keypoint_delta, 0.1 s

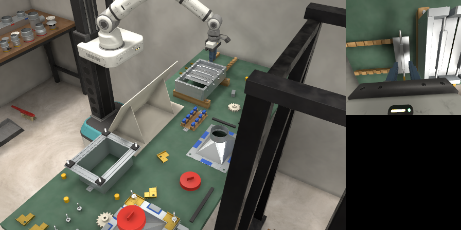R 223 951 1650, 1 100 -1, -53 0 -85, 28. Base. Camera 1051, -1 64 77, 100 1 0

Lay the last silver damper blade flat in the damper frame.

R501524502501500500501500500
